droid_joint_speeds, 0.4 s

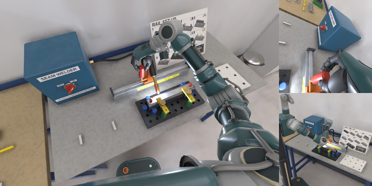R joints 43 33 -33 96 74 -85 -36, 541 -85 221, 0 -1 -100, 26 96 -1, 21, tips 15 28 124, 24 62 125, 6 66 126, -10 43 56, -22 42 51. Torso joints 845. Base. Head -9 59. Camera 122 -11 700, 50 -8 -86, -15 -99 0

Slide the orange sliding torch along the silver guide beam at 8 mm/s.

[0.00, 0.01, 0.01, -0.01, 0.01, 0.00, -0.02, 0.93, 0.000, 0.000, 0.000, 0.000, 0.000, 0.000, 0.000, 0.000, 0.000, 0.000, 0.000, 0.000, 0.000, 0.000, 0.000, 0.000, 0.000, 0.000, 0.000, 0.00, 0.00]
